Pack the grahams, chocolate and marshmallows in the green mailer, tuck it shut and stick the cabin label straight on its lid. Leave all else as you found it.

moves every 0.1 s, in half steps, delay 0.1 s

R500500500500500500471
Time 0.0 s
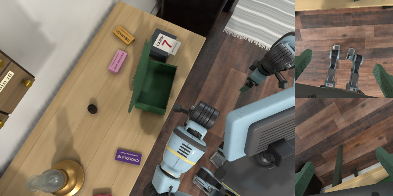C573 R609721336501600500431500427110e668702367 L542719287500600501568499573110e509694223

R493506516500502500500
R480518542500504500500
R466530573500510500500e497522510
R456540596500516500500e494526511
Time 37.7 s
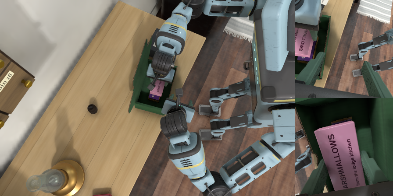C573 R513745344500600501404500527056e546692413 L533718314525575561594498465066e560717229

R497522497
R494544496
R494560496
R492562497
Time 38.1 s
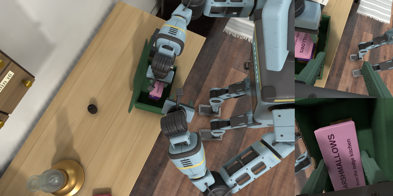C573 R512750344500600500404500527056e546695412 L533718314525575562594498465066e560717229

R495556498
R495542498
R496534500
R496530501500500500514
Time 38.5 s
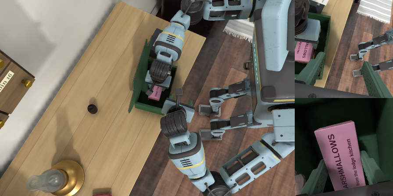C573 R511762343500600500404500527056e547701411 L533718315525575561594498465066e560717229

R498518501
hold
hold
hold
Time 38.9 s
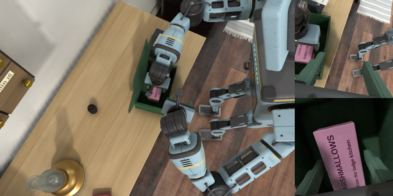C573 R510766343500600500404500527070e547703410 L533718314525575562594498465066e560717229

hold
R503472501 L474506493500500500464
R506440500498500501460 L447510484501500497500
R512412504498498501500 L420514475504498494500
R521402516496498501500 L404518466506496493500
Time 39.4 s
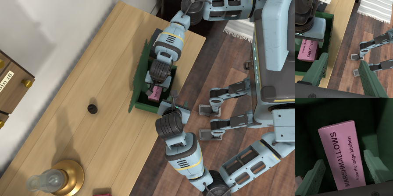C573 R511758343500600500404500527062e547697412 L526719312526574562594497465041e558717231

R531410546493496503500 L397516454507496495500
R538426577489496504500 L397514445509494496500
R534436594487496505500 L399512443511492500500
R528438596484496504500e543476616 L400514446511492502500
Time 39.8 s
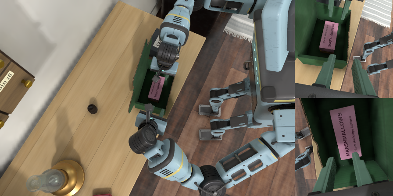C573 R518739355496600493403498525030e551690432 L504723302526569568595495468030e554714236

R517440588484498504500 L404516466510492503500
R509444578484500504500 L410520489506494504500
R500442577484500502500 L419516507504496505500
R487438584479502502500 L437514520
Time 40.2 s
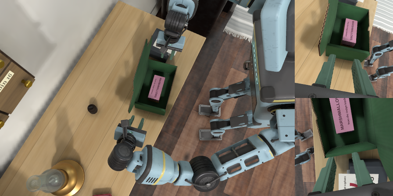C573 R521728371493598483403497524030e558687448 L486726295523565573596499472030e548710244

R466442584478502504500 L457510523499498503500
R436462574480504503500 L480504514499498503500
R422488554485504501500 L493502503
R430510529492502501500
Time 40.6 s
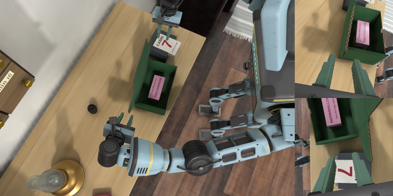C573 R514717388490594468403499526030e568687460 L477728299521564574596500472030e542702256

R451516512496500501500
R478510504
hold
R500500500
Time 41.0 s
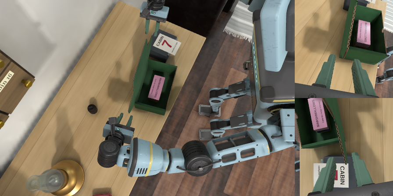C573 R503719392490593464404500527030e566689458 L477728299521564574596500473030e542703256

hold
R500508500 L503502507
R502522499500498500500 L508506521500502500500
R501536497 L510514532
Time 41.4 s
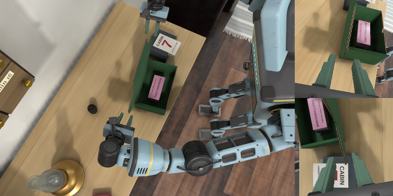C573 R503719392490593464404500527030e566689458 L477728300520564574596500473030e542703256

R498542490 L510520537
R497544486499500498492 L511528534499500498492e506520500
R495540482 L509526529
R497532486500500500490 L507522523500500500486
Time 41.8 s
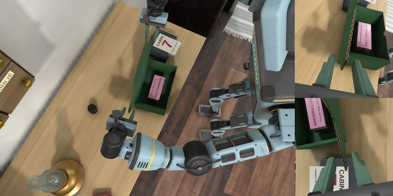C573 R503729390491593464403500526022e566694457 L480733308522565573596500472023e543708256

R499522492 L505516518
R499510496 L504508509
R499504498 L501504504
hold
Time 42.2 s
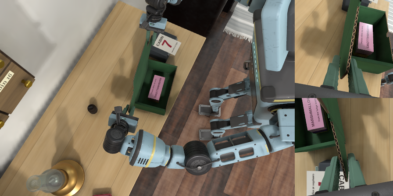C573 R502733389491593464403500526016e565695457 L480736311521565573596500472016e544711256

hold
R500500500500500500484 L500498500500500500484
hold
hold
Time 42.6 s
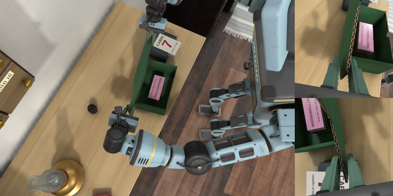C573 R502733389491593464403500526007e565695457 L480736311521565573596500472014e544710256

hold
hold
hold
R506498498500512500500 L506502498500488500500
R511498496500524500500 L514502497500476500500
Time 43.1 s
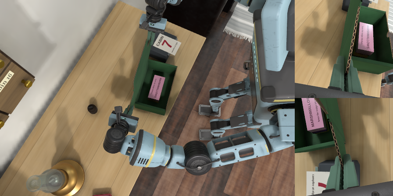C573 R502733389490593464404500527003e565695457 L480736311521565574596500473002e544710256

R515498494500536500500 L522502496500464500500
R518500491498544501500e512490515 L526502496499456498500
R519500488498550501500 L530502501499450498500
R520498486497558499500 L534504504499444498500
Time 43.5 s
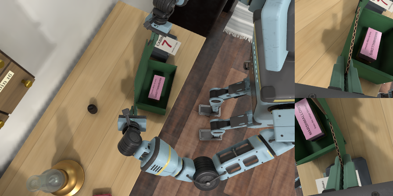C573 R506733387479593469417500556003e568694460 L485736310495564576600501507002e556723238

R519498482499564498500 L537504507499436498500
R517498476500568500500 L539506513499434498500e554528451
R515498473500570500500 L538506520499434498500e543546490
R513498472499572498500 L535506525499432498500e526558522
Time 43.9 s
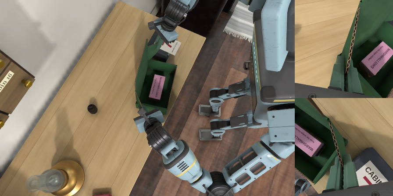C573 R510733383467593481449499586003e567693459 L492736311462564567588501548003e566727228

R508498471499570498500 L530508529499434496500e508552542
R505500468497566499500 L525508531499436496500
R501498470497560499500 L520508531501442497500
R500500472499554503500 L518510530502448499500
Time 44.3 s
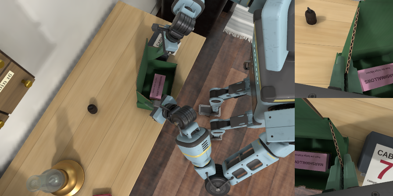C573 R512732377462593500498499600003e560691450 L498736316434564540552501585003e569738236

R503502473500546506500 L515512528504454505500
R506504476500538511500 L516514526506464510500
R512508480503526518500 L515520518508478516500
R518514487505510524500 L516526509509492522500
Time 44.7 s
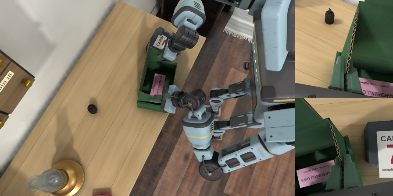C573 R513733373457589515532500595003e554691440 L501737321420557517521500598003e567745249

R524518489506498528500 L516530502508504527500
R524522491510492531500e497492497 L516534498507510529500
R522526491512488532500e492470486 L514536497508512531500e568518448
R521528492514488531500e489462476 L511538496508510531500e568514455
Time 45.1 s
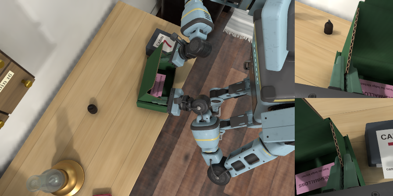C573 R518738372434572521531502595003e553690437 L504742320407531522522499597003e582753241

R521530492513490529500e486468465 L509538496505510530500e562514467
R517530494513490527500e484478459 L507538497504508528500e557516480
R511522496509492518500e489486466 L506530500503506518500
L503522503
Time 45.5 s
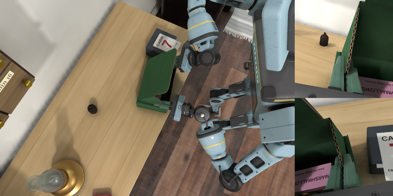C573 R522743371419555523527500596003e550686430 L506746319404508526526501596003e593756237

R499504496
hold
hold
R498502494500498496513 L501514502
hold
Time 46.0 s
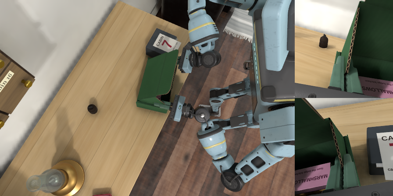C573 R522743371418553523527500596003e549685428 L506747319404507526526501596003e595757237

R497500499501498497500
R498500501
R512492498e499484492
R535476491e496456472
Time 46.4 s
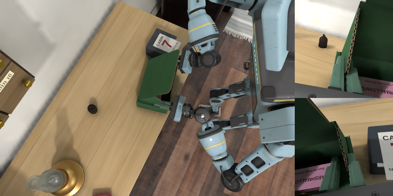C573 R522743371419554522526499597016e549685428 L507747319404506527527502596003e595757237

R560456479506494487540e499414458
R579438472515484466540e514384463
R571420477523474453540e529386504
R543410488523462444540e545410551 Le499498498
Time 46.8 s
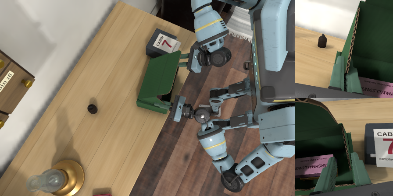C573 R533735367424562520520492598034e550669422 L507747319404506528528501596002e595757237

R516408496520452441528
R493408498514446447500
R478416500509442456500
R465426498505440464500
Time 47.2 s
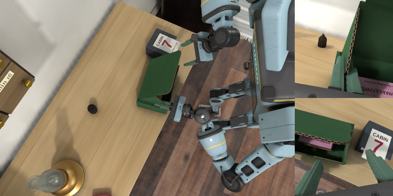C573 R537713365451587508475478594076e562655438 L507747319404506528528501596002e595757237

R452436497503436469500
R441446497502434471500
R425464490501430476500
R413480480498428479500e464542467
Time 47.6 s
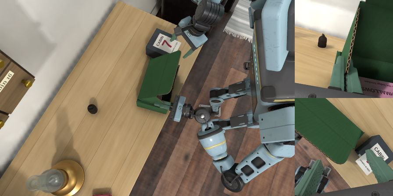C573 R526700365474596491431487571076e561659442 L507747319404506528528501596002e595757237

R408510467497432482500e452552443
R412540455497442486500e451556429
R440556455498458494500e465544443
R479558463499478498500
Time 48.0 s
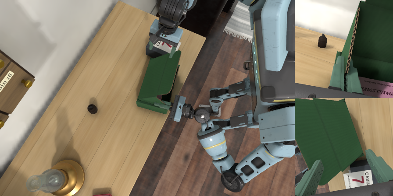C573 R508704357493598481406500533076e552670429 L507747319404506528528501596002e595757237

R511550474
R530544484
R535546491
R531550492
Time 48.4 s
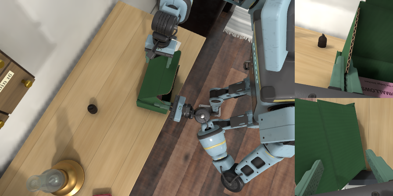C573 R510713352495598480404500527076e551673428 L507747319404506528528501596002e595757237

R527554492
R521560494
R507562497
R492562501500498500492
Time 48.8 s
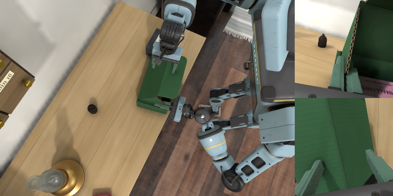C573 R517723351495598480404500527076e551678431 L507748319404506528528501596003e595757237

R481560505
R475554507501500502500
R479540506501502502492
hold
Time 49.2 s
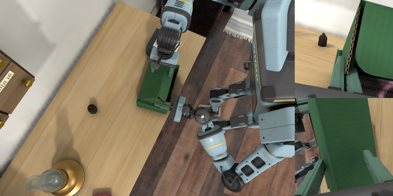C573 R514734351495598479404501526069e550684431 L507748319404507528528501596003e595757237

R494508500501500502493
hold
R500500500500500500500
hold
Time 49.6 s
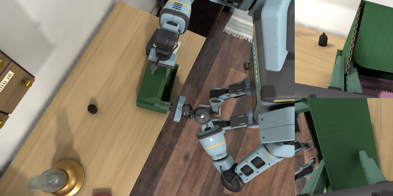C573 R513736352495598480404501527054e550685431 L506748319404508527528502596002e595757237

hold
hold
hold
R500500500500500500500
hold
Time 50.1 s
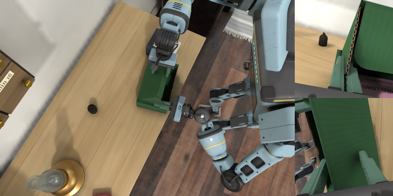C573 R514736352496598479404501527054e550685431 L506748319404508527527502596002e595757237

hold
hold
R496502501500500500503 L500506500501502497513
hold
hold
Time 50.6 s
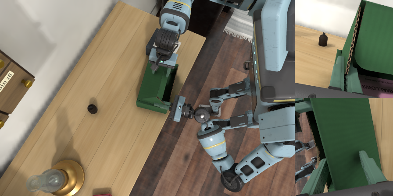C573 R514736352496598479404502526058e550685431 L506748319404508527528502596003e595757237

hold
hold
L509498496
L523496493
